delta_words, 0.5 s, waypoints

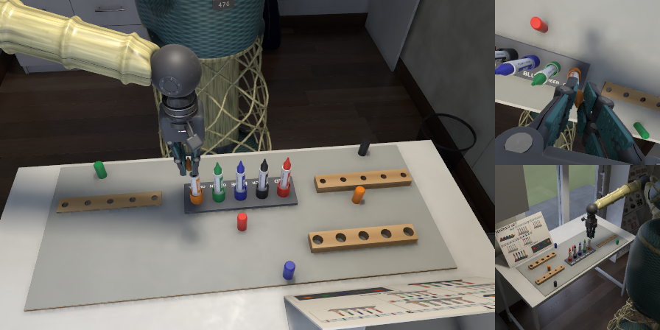R -111 626 548, 0 100 1, -99 0 -11, 12. Camera 781, 2 76 65, 100 -2 0

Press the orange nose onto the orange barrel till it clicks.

R right 9 down 1 near 1 close 12
